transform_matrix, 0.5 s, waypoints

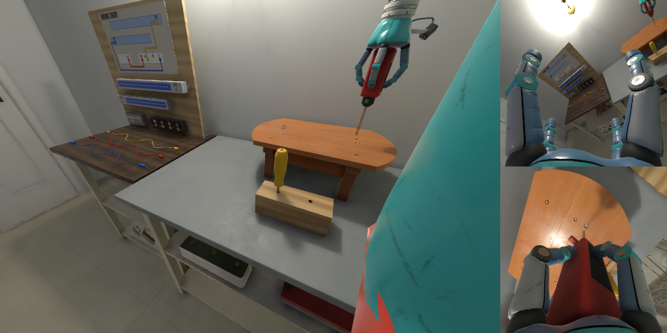R 213 -652 325, -1 1 -100, 3 100 1, 35, tips 0 -24 123, 24 0 122, 0 25 122, -25 0 122. L 449 348 578, 34 -94 -7, -94 -34 5, 126, tips 0 73 123, 73 0 123, 0 -73 123, -73 0 123. Base. Head -49 31. Camera 135 -68 366, 56 -64 -52, -75 -66 0
right matrix: -1.000 0.031 -0.006 0.213 0.031 1.000 0.007 -0.652 0.006 0.006 -1.000 0.325; gripper: 0.035; thumb: 0.000 -0.024 0.123; index: 0.024 0.000 0.122; middle: 0.000 0.025 0.122; ring: -0.025 0.000 0.122
left matrix: 0.068 -0.938 0.340 0.449 -0.050 -0.343 -0.938 0.348 0.996 0.047 -0.070 0.578; gripper: 0.126; thumb: 0.000 0.073 0.123; index: 0.073 0.000 0.123; middle: 0.000 -0.073 0.123; ring: -0.073 0.000 0.123
base: 0.000 0.000 0.000
head: -0.849 0.550

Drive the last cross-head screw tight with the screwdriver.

right matrix: -0.995 -0.099 -0.008 0.399 -0.099 0.995 0.007 -0.632 0.008 0.008 -1.000 0.350; gripper: 0.020; thumb: 0.000 -0.001 0.110; index: -0.008 0.002 0.104; middle: -0.001 -0.008 0.103; ring: 0.008 0.002 0.102
left matrix: 0.068 -0.938 0.340 0.450 -0.050 -0.343 -0.938 0.348 0.996 0.046 -0.070 0.578
base: 0.000 0.000 0.001
